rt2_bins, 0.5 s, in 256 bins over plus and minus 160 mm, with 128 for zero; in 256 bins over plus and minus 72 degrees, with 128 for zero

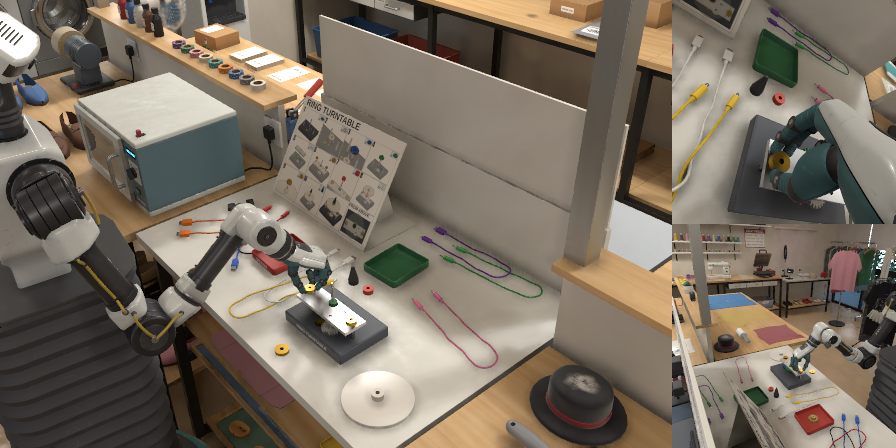R 482 -270 949, 0 1 -100, 100 -9 0, 17, tips 12 29 124, 24 58 125, 6 64 126, -10 40 63, -21 39 57. Camera -84 -1423 1955, 41 73 -55, 86 -51 -5

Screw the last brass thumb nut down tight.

0 128 128 127 129 128 131 255 130 133 126 127 126 128 128 124 126 128 129 125 127 129 126
